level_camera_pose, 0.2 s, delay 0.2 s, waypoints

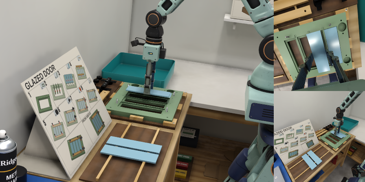R 105 618 1692, 0 100 -1, 22 1 98, 52. Base. Camera 1534, 3 35 93, 100 -9 0
R526654673500600499522501598052 B500500500

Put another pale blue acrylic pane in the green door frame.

R527659675500600500521501598048
